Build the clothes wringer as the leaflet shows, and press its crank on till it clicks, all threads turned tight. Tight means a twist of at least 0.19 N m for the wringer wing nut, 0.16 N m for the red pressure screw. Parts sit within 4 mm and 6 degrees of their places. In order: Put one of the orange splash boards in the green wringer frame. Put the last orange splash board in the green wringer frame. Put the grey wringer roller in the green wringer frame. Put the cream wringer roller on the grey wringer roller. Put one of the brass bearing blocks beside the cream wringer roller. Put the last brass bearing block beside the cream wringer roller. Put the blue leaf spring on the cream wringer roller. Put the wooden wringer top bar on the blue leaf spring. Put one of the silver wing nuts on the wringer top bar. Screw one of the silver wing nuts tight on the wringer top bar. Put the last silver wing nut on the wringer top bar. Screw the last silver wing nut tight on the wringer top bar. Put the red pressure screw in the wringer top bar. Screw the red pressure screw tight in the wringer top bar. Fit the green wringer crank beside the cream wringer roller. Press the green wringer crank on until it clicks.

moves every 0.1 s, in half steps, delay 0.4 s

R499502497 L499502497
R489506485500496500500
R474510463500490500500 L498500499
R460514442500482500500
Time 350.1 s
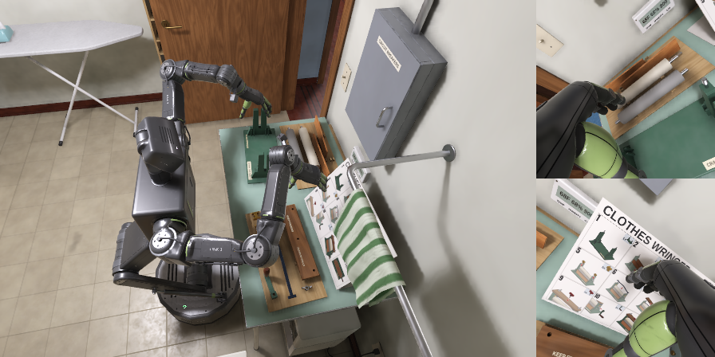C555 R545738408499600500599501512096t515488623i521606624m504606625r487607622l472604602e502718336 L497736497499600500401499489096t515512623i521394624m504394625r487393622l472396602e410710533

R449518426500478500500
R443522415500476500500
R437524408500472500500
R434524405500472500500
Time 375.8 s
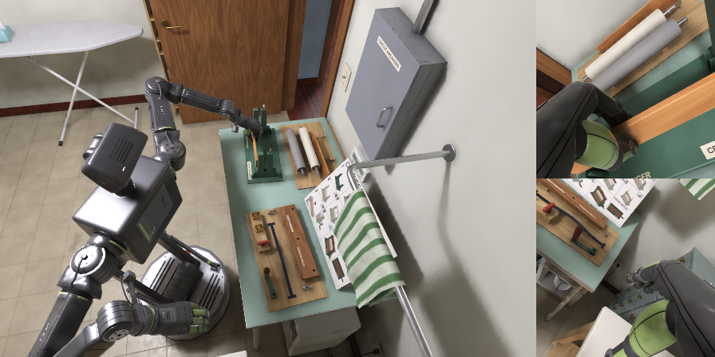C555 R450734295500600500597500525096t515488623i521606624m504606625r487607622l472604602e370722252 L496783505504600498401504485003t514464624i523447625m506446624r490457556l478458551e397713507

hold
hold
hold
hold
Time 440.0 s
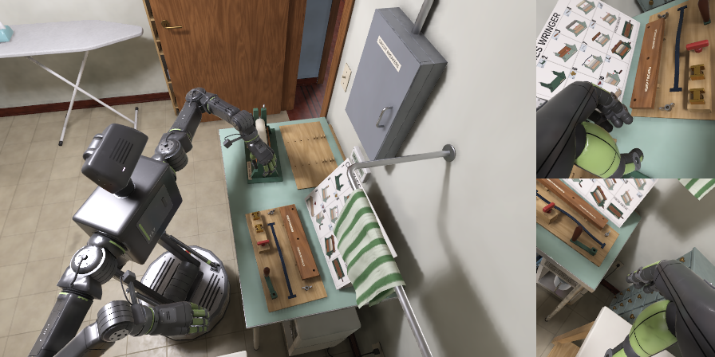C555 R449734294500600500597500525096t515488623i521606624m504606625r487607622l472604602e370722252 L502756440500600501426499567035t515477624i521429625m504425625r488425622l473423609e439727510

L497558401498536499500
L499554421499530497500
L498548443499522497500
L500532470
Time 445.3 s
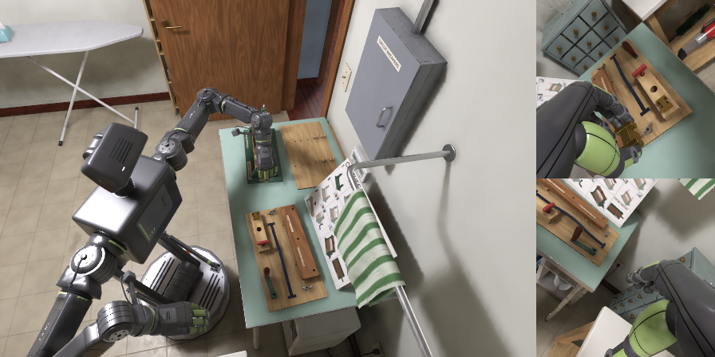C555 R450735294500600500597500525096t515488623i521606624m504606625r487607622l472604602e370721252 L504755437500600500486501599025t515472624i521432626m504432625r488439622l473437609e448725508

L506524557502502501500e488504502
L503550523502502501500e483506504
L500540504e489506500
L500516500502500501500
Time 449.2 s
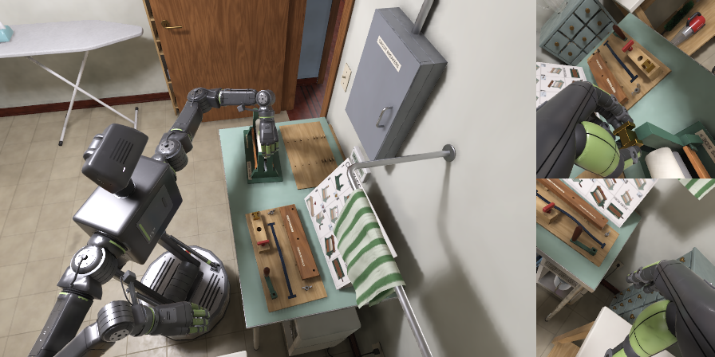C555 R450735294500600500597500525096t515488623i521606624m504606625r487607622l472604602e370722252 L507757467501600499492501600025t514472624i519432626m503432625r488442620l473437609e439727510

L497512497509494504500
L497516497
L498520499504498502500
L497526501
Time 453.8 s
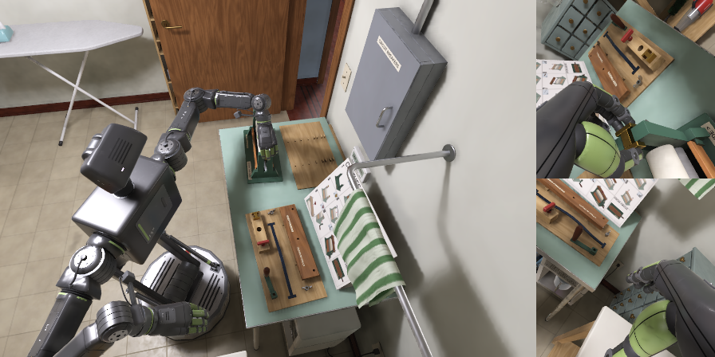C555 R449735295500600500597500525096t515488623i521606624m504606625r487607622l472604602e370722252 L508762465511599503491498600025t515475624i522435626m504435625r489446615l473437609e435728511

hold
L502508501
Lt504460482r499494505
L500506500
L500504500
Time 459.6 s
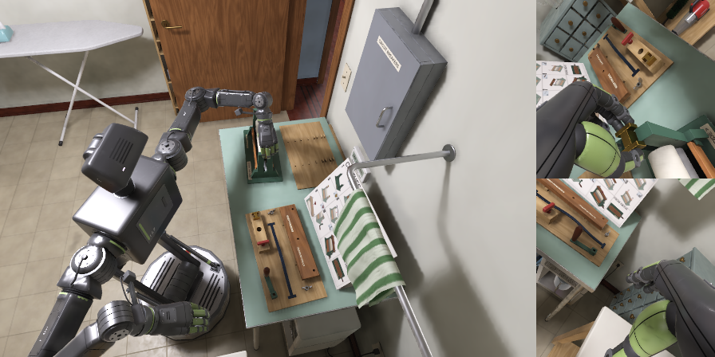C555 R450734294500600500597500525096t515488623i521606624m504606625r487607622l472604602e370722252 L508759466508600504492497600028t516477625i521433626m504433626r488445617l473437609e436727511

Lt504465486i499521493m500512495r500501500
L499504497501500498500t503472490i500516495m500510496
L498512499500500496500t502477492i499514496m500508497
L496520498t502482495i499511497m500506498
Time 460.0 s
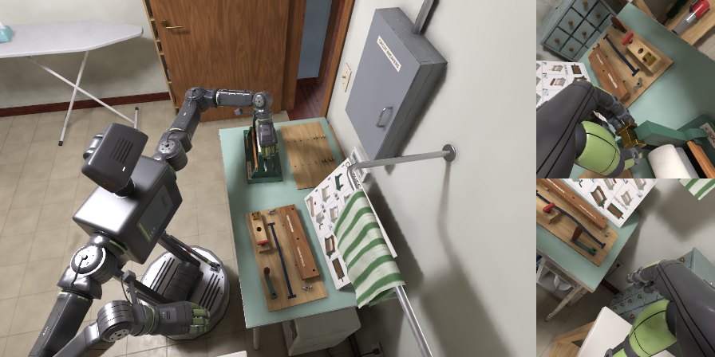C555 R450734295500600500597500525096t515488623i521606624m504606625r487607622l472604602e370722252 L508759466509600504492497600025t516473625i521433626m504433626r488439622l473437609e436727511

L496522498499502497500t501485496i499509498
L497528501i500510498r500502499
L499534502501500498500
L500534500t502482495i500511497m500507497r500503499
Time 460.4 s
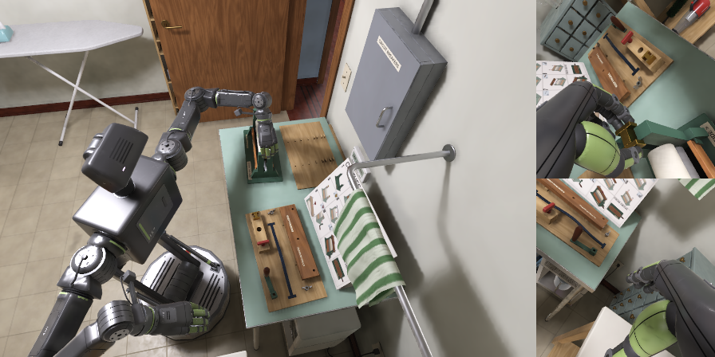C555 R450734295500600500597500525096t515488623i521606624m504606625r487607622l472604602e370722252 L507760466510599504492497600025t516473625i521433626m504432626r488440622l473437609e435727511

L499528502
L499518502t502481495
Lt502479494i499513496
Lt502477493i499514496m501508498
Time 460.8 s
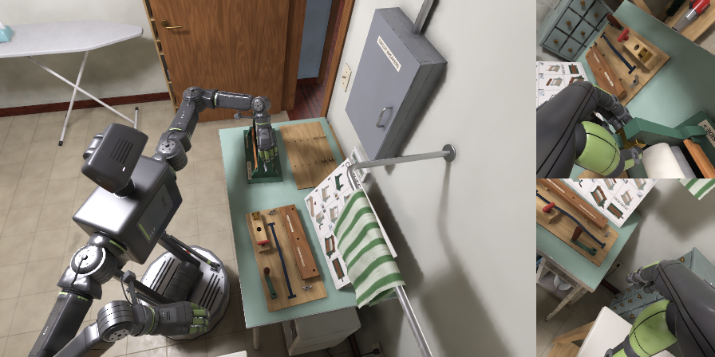C555 R450735294500600500597500525096t515488623i521606624m504606625r487607622l472604602e370722252 L507766466512599503493498600026t515474625i521433626m504432626r487439622l473437609e433727511

Lt502476493
Lt502475492m501508497r501503499
Lt501487497i500507498m500504498r500502499
Lt500501500i500501500m499500500r499500500
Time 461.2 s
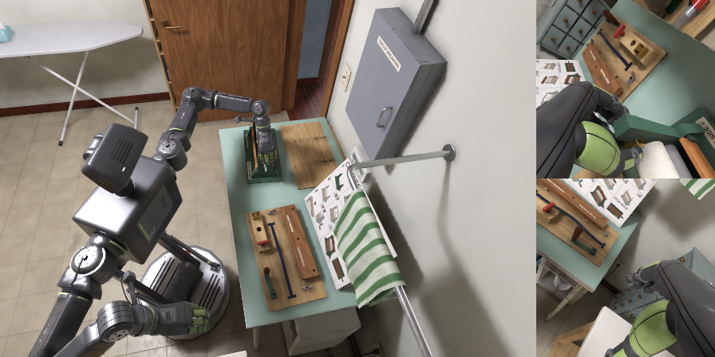C555 R450735294500600500597500525096t515488623i521606624m504606625r487607622l472604602e370722252 L507769466512599503492498600026t516474625i521433626m503433625r487439622l473437609e433727511

Lt500502500i500498500m500498500r500498500l500498500
Lt500504500i500496500m500496500r500496500l500495500
Lt500506499i500494499m500494499r500493500l500489500
Lt500504500r500489500l500489500
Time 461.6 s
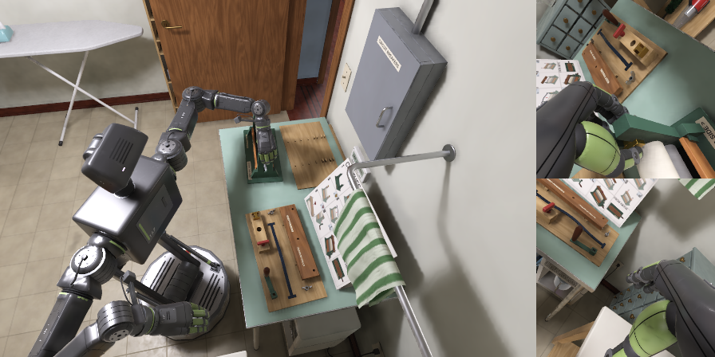C555 R450735294500600500597500525096t515488623i521606624m504606625r487607622l472604602e370722252 L507769466512599503492498600026t516474625i521433626m504433626r487439622l473437609e433727511

Li500498500m500499500
Lt499499500r501496500
Li500501500
hold
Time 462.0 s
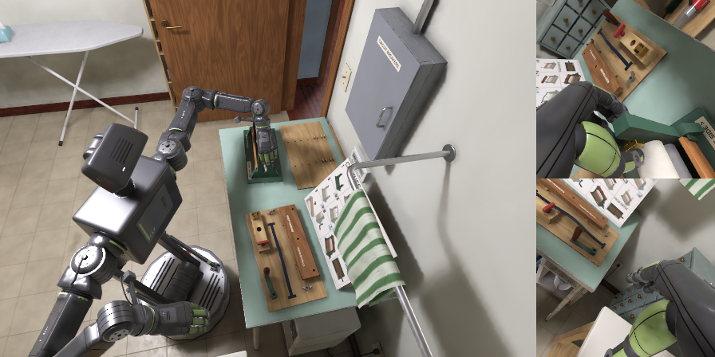C555 R450735294500600500597500525096t515488623i521606624m504606625r487607622l472604602e370722252 L507769466512599503492498600035t516478625i521428626m504428626r487435622l472432610e432727511

hold
hold
hold
L501502498
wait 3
L498472499t500502500i500498500m500498500r500498500l500498500
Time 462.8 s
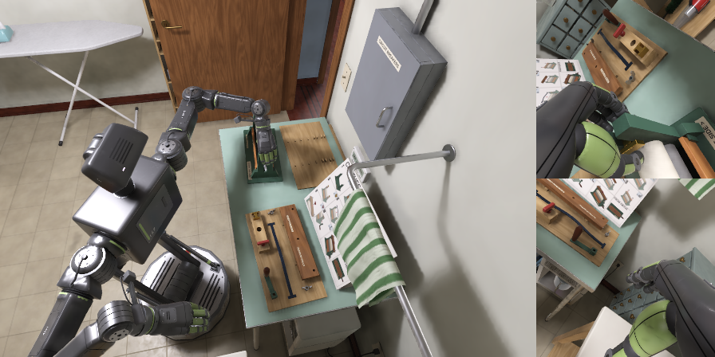C555 R450735294500600500597500525096t515488623i521606624m504606625r487607622l472604602e370722252 L507769466512599503492498600037t515479624i521427625m504427625r488427622l472424610e432727511

L499442497
L499418491
L498414480499498502500
L492448447498496504500
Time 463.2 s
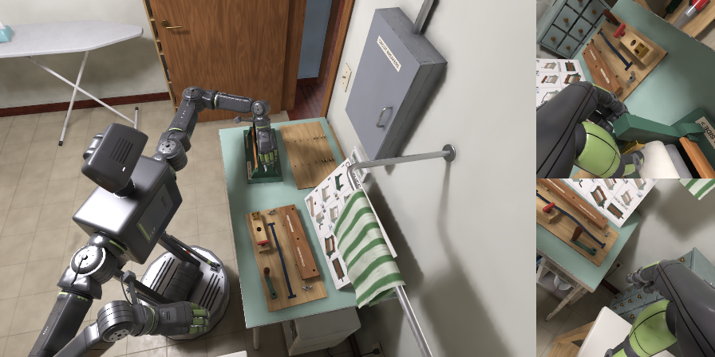C555 R450735294500600500597500525096t515488623i521606624m504606625r487607622l472604602e370722252 L507769466512599503492497600037t515479624i521427625m504427625r488427622l472424610e433727511

L486494416498494506500
L483536402497494507500
L484560400497492507500
L483570402498492506500
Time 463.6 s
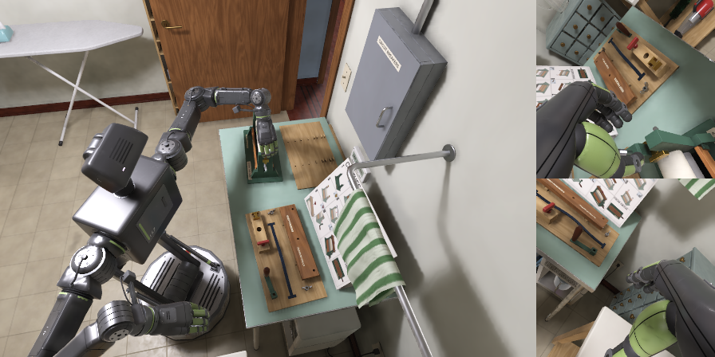C555 R450734294500600500597500525096t515488623i521606624m504606625r487607622l472604602e370722252 L507752463511599503491498600041t515481624i521425625m504425626r488425622l472422610e436726511

L483572402498494506500
L483572402496494505500
L484570404496492505500
L486566411496494505500
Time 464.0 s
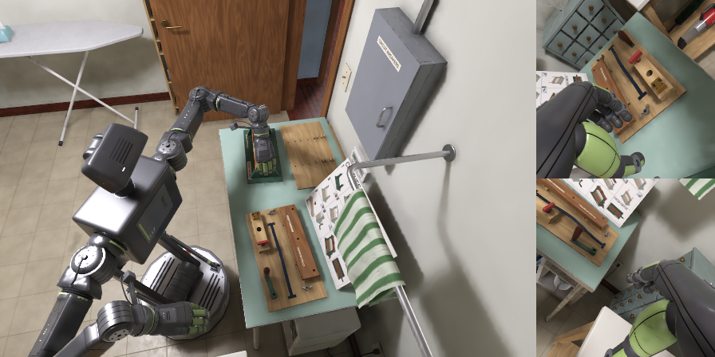C555 R450735294500600500597500525096t515488623i521606624m504606625r487607622l472604602e370722252 L503760442506600502486499599041t515481624i521425625m504425626r488425622l472422610e441725510

L487560418498494504500
L489550434498494504500
L490540448e542504477
L495522472
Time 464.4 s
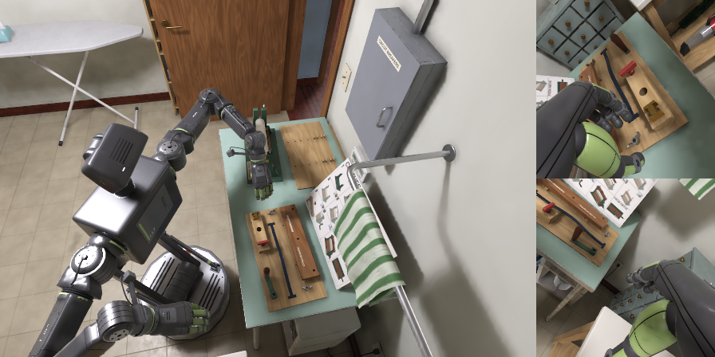C555 R450735294500600500597500525096t515488623i521606624m504606625r487607622l472604602e370722252 L499774421502600501481500598041t515481624i521425625m504425626r488425622l472422610e451725507

hold
L499504502
L499502502
L500506500
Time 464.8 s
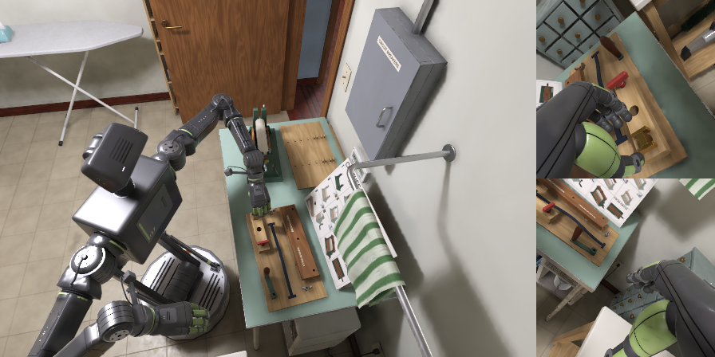C555 R450734294500600500597500525096t515488623i521606624m504606625r487607622l472604602e370721252 L497784408499600500478500598041t515481624i521425625m504425626r488425622l472422610e462727501

L499524502
L497544503
L497550503
L499542502
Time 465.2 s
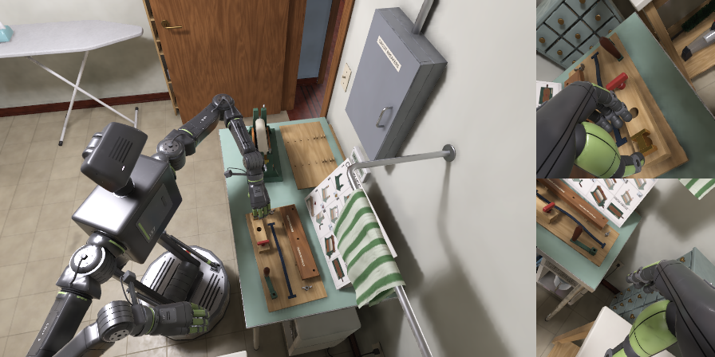C555 R450735294500600500597500525096t515488623i521606624m504606625r487607622l472604602e369721252 L497784408499600500478500598041t515481624i521425625m504425626r488425622l472422610e463727500

L500524500
L498510499
L500502500
Lt500495500i500506500m500506500r500505500l500504500
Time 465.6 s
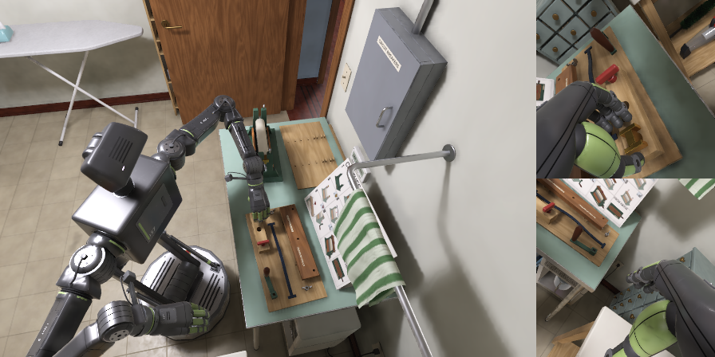C555 R450735294500600500597500525096t515488623i521606624m504606625r487607622l472604602e369721252 L497792408499600499478500598041t515481624i521425625m504425626r488425622l472422610e464729500

Li500511500l500510500
Lt500495500i500505500m500506500r500505500l500510500
Lt500496500i501500500m500506500r500505500l500504500
Lt500496500i500499500m500501500r500505500l500502500
Lt500500499i500502500m500501499r500506500l500503500
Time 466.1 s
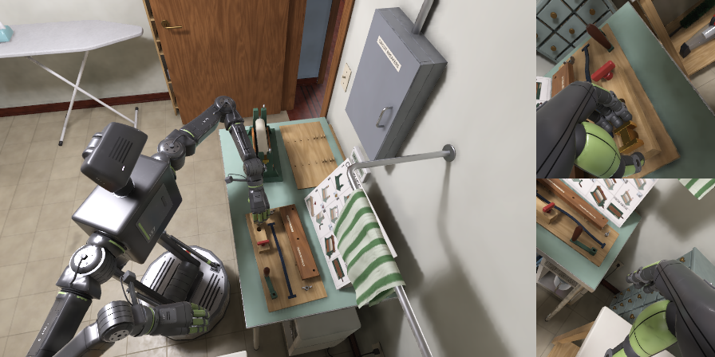C555 R450735294500600500597500525096t515488623i521606624m504606625r487607622l472604602e369721252 L497794408499600499478500598039t515480624i521426625m504427626r488426622l472423610e464729500

Lt501485496i499510498m501505498l500504500
Lt503471490i499518495m501511496r500503500
Lt505461483i499523492m501514495
hold
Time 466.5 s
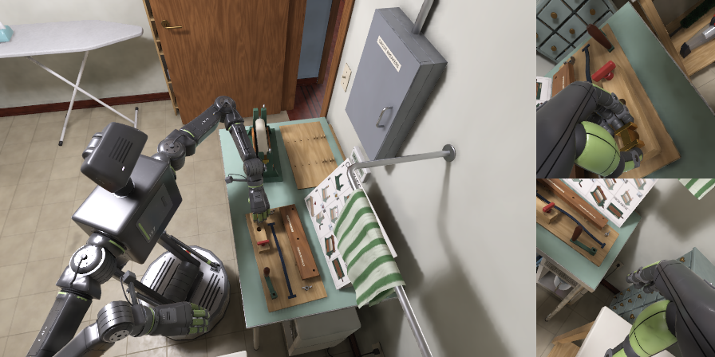C555 R450735294500600500597500525096t515488623i521606624m504606625r487607622l472604602e369721252 L497794408499600499478500598029t515475624i521431626m504432626r488432622l472432610e464729500

Li500524492m500515495r500502500l500501500
Lt504463483i500524491
Lt504464484
L498498499t503470488i499521493m501513495
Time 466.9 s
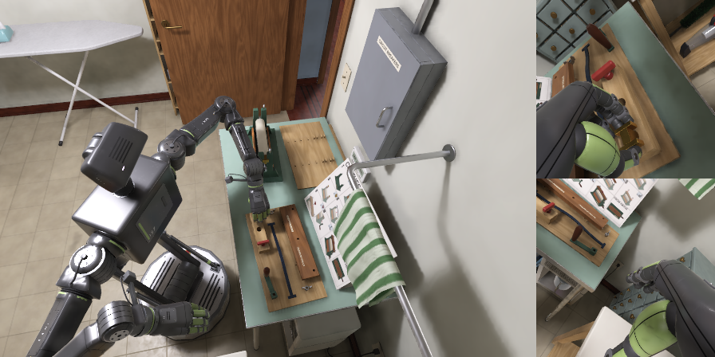C555 R450735294500600500597500525096t515488623i521606624m504606625r487607622l472604602e370721252 L497794408499600499478500598025t515472624i520432626m504432625r488438622l472436610e464729500

L498480499t502472489i499519494
L501454503498498499500t502474491i499518495m500512496
L504434517498492499500t502475491i500517495m500511496
L509424534500484500500t502476492i500517495
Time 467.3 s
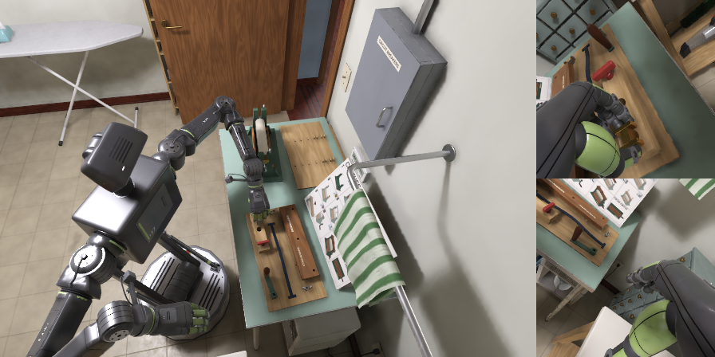C555 R450735294500600500597500525096t515488623i521606624m504606625r487607622l472604602e370721252 L497794408499600499478500598025t515472624i521432626m504432626r488439622l472437610e464729500

L518422560500470500500t501477492i500516495
L526424581500458500500t501478493e427492534
Re508508497 L528426592500452500500i499515496m500510497e422502530
L525426595500450500500e431504525
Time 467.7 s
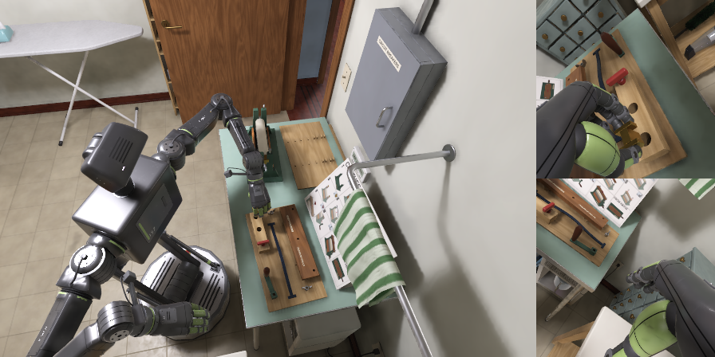C555 R450735294500600500597500525096t515488623i521606624m504606625r487607622l472604602e369721252 L497783410500600499474501597025t515472624i521432626m504432626r488439622l472437610e461727501

L525424593500448500500t502476492e441502516
L525424593499448502500e452506510
L522424592499448502500e466508507
L521424594502446501500t502477492m501510496e481504505
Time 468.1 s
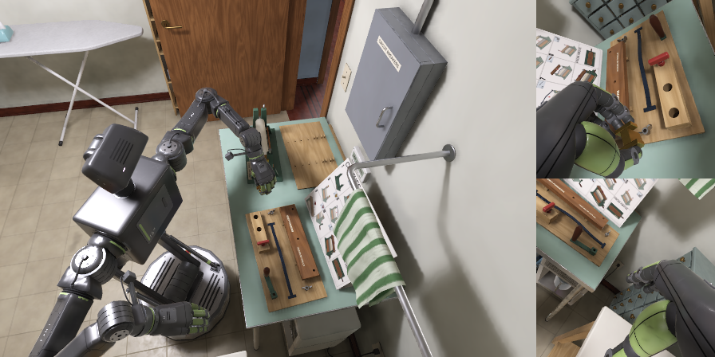C555 R450735294500600500597500525096t515488623i521606624m504606625r487607622l472604602e370722252 L503767428500600499446501584026t515473624i521432626m504432626r488439622l472437610e447725508

L520428596502444501500e488502503
L517436598502442501500e493502501
L516458600502438501500
L514482604502434501500t502475492i500516495
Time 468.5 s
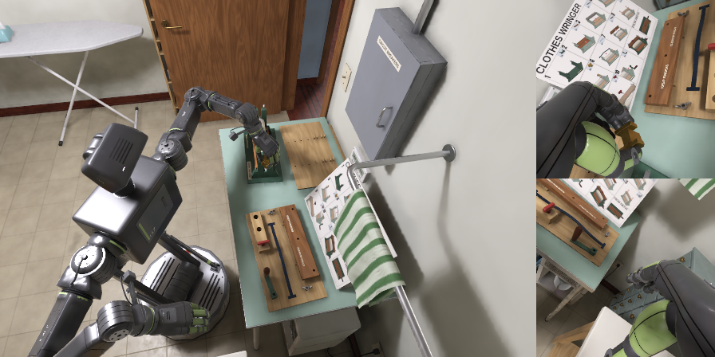C555 R450734294500600500597500525096t515488623i521606624m504606625r487607622l472604602e370722252 L508750448500600498418501557026t515473624i521432626m504432626r488439622l472437610e436727511

L511498602502434501500
L507502601502434501500
L504502597502434501500
L501502594502432501500e496500498
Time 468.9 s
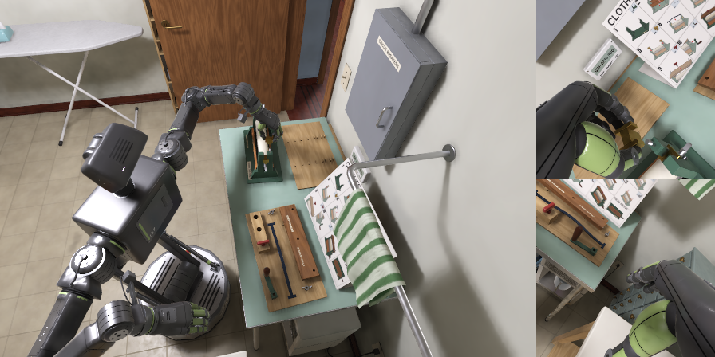C555 R450734294500600500597500525096t515488623i521606624m504606625r487607622l472604602e370722252 L512739467501600499402501521025t515473624i521432626m504432626r488439622l472437610e433727511

L498502591502432501500e502500501
L495502587503434499500e504498500
L490502585502434501500
L486502583502434501500
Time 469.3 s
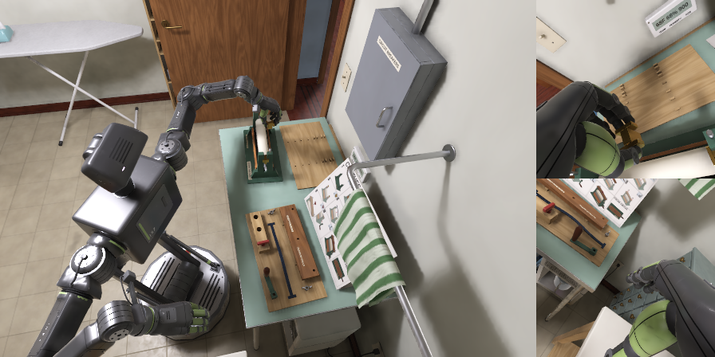C555 R449735294500600500597500525096t515488623i521606624m504606625r487607622l472604602e370722252 L513738491500600499406500466025t515473624i522433626m504432626r488439622l472437610e428726512

L484502578502434501500
L481502575502434501500
L476502572502434501500
L473504569502434501500
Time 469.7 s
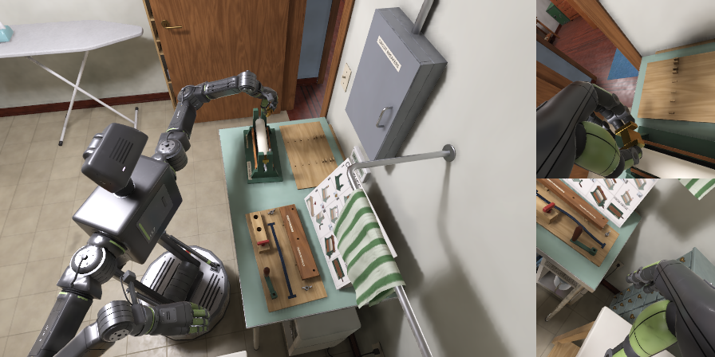C555 R450735294500600500597500525096t515488623i521606624m504606625r487607622l472604602e370722252 L512738510501600499434500425025t515473624i522433626m504432626r488439622l472437610e429726512

L472518560501440503500
L475534548499450502500
L486550529500470500500
L493556510
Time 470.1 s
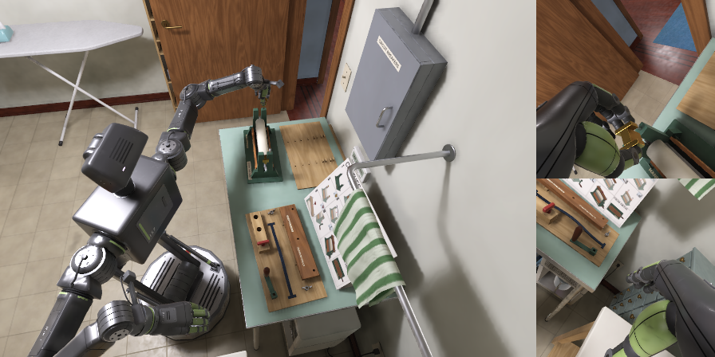C555 R450734294500600500597500525096t515488623i521606624m504606625r487607622l472604602e370722252 L508738525501600500472500404025t515473624i522433626m504432626r488439622l472437610e432724512

L498536499e490508502
L499512497502500501500
hold
hold
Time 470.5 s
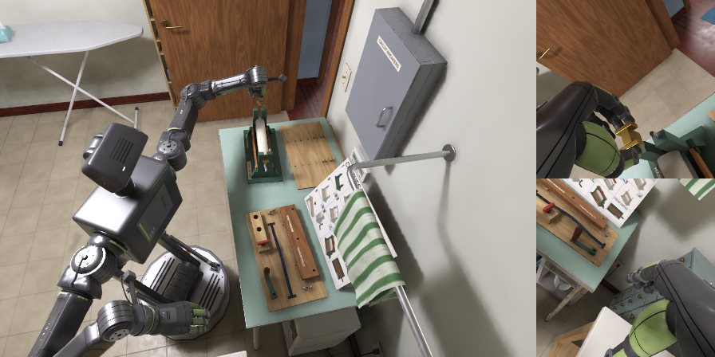C555 R450734295500600500597500525096t515488623i521606624m504606625r487607622l472604602e370722252 L503746536501600500508500400025t515473624i522433626m504432626r488439622l472437610e432723511

L503514499
L504526500501498503500
L504532502502498505500
L503528499t503475492i499515495
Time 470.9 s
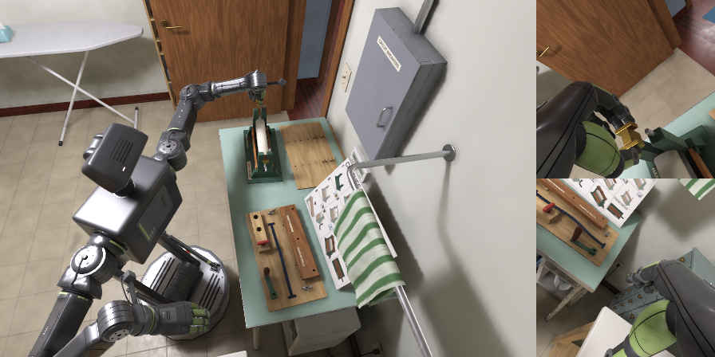C555 R450734294500600500597500525096t515488623i521606624m504606625r487607622l472604602e370722252 L503749536500600501508501400025t515473624i522433626m504432626r488439622l472437610e431724512

L501516498502498501500
L500506500
L500502500500500500500t503474491m500510496
Lt504472490i499516495m500511496
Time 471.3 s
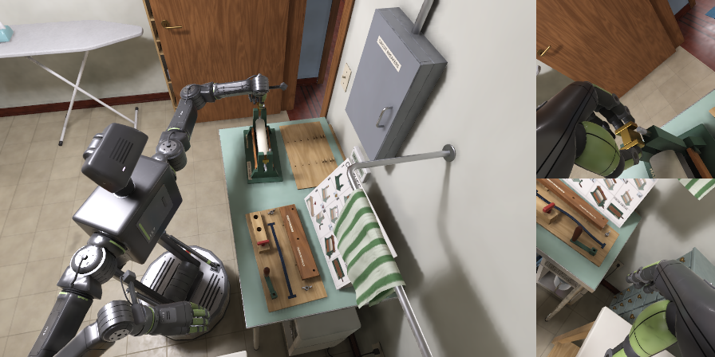C555 R450734295500600500597500525096t515488623i521606624m504606625r487607622l472604602e370722252 L504755536498600501509502400025t515473624i522433626m504432626r488439622l472437610e432724512

hold
L500508500498500499500t504471490i499517495
L500518500496500498500
L498524499496500498500
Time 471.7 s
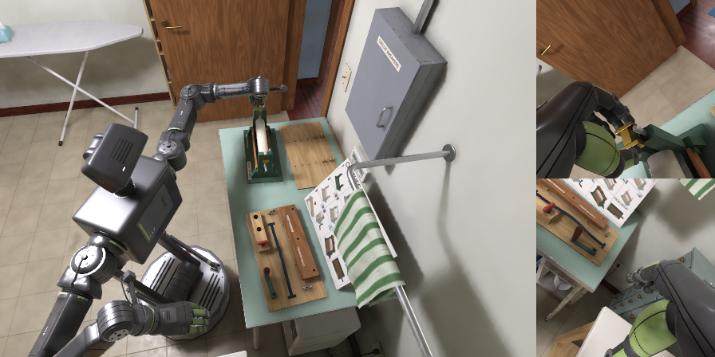C555 R450734295500600500597500525096t515488623i521606624m504606625r487607622l472604602e370722252 L504756536498600502510502401025t515473624i522433625m504432626r488439622l472437610e432724512

L498528499497500497500t503474491i499516495
L500536500t503476491i499515495m500510496
L501544498t502477492r500504499
L501542498i499514496m500509497r500505498
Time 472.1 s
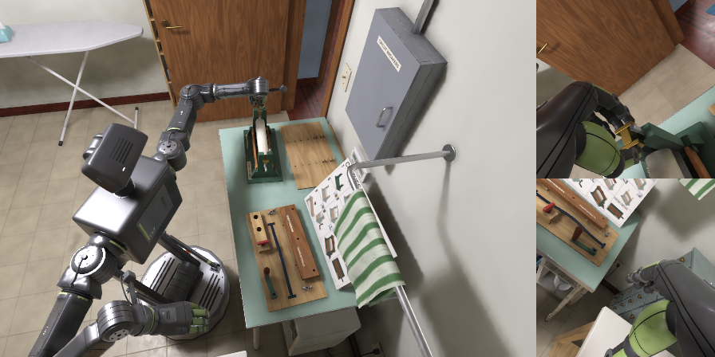C555 R449734294500600500597500525096t515488623i521606624m504606625r487607622l472604602e370722252 L504758536498600500510500400025t516473624i522433626m504432626r488439622l472437610e431724512

L501534498t503473491i499515495m500510497
L501520498t503471489i499517494m500511496
hold
Li499516495
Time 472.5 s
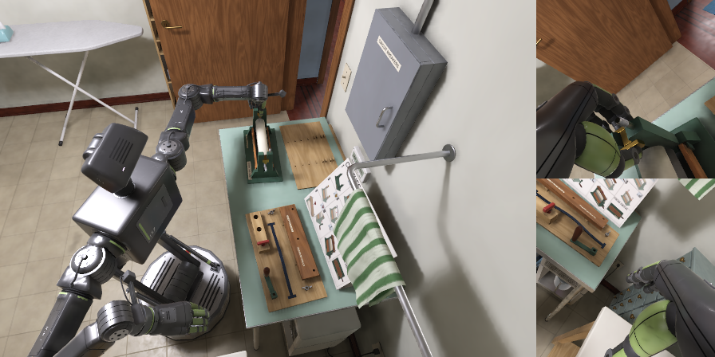C555 R449734295500600500597500525096t515488623i521606624m504606625r487607622l472604602e370722252 L503766536499600499510499400025t516473624i522433625m504433625r487439622l472437610e429724512

hold
L499502497500500500500t503477493i499513496m500508497r501503499
Lt501492498i500504499m500503499r500501500
Lt500501500i501499500m500499500r500499500l500499500
Lt500503500i501497500m500497500r500497500l500496500
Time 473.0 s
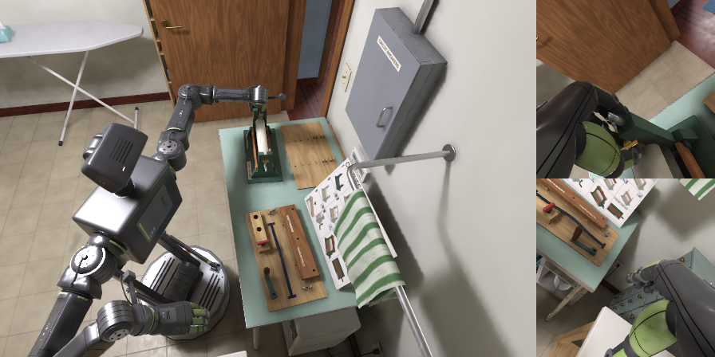C555 R449734295500600500597500525096t515488623i521606624m504606625r487607622l472604602e370722252 L504770536500600499509499400025t515473624i521433625m504433626r487439621l472437610e429724512

Lt500505500i500496500m500495500r500495500l500494500
Lt500506500i500494500m500495500r500492500l500489500
L500500500t500504500i500498500m500497500r500491500
Lt500501500m501500500
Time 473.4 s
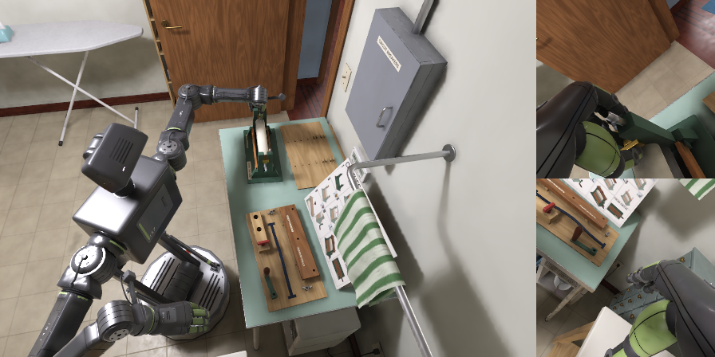C555 R449734295500600500597500525096t515488623i521606624m504606625r487607622l472604602e370722252 L503769536500600499509499400028t515474624i521432625m503432626r487438622l472437610e429724512

hold
hold
L500470500
L501436498
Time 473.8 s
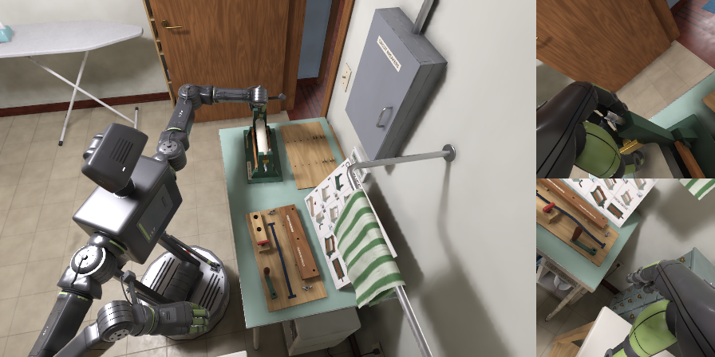C555 R450735294500600500597500525096t515488623i521606624m504606625r487607622l472604602e370722252 L504770536500600499509499400039t515480624i521426626m503426626r487429622l472426610e429724512

L500410489500502500500
L502402475500506500500e522506499
L506422444500514500500e521504496
L511452413500520500500e515484495
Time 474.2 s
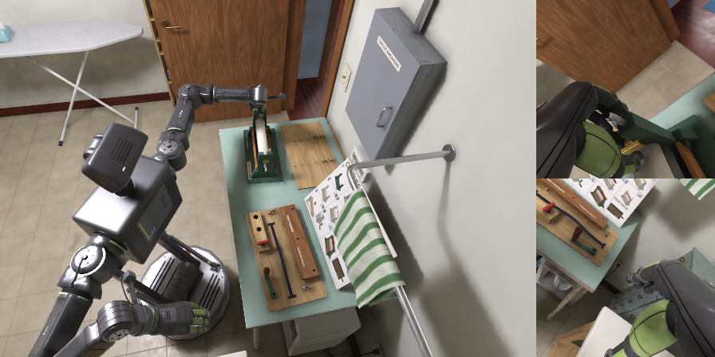C555 R450735294500600500597500525096t515488623i521606624m504606625r487607622l472604602e370722252 L503769536499600499509499400037t515480624i521427625m504427626r487426622l472425610e429724512

L514476391502526501500e508470497
L516490376502530501500e510464496
L516498370501530498500e520466493
L517500368501532498500e534474491
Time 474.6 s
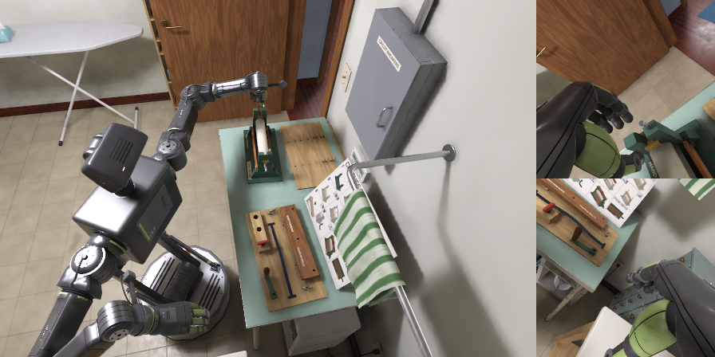C555 R450734295500600500597500525096t515488623i521606624m504606625r487607622l472604602e370722252 L504748530500600499504499400037t515480624i521427625m504427626r487426622l472425610e432724511

L516502385500528500500e536480492
L512504410498522499500e536478487
L511504424498518499500e531482489
L510500430498518499500e531482487
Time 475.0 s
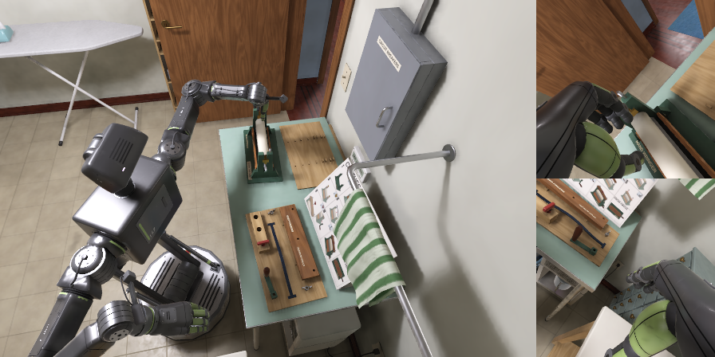C555 R449735294500600500597500525096t515488623i521606624m504606625r487607622l472604602e370722252 L507744505500600501484501401037t515480624i521427625m504427626r487426622l472425610e435717510

L509500434500516500500e535480484
L508500436500514500500e530474485
L508502440498514499500e519452482
L508502440498516499500e511426474
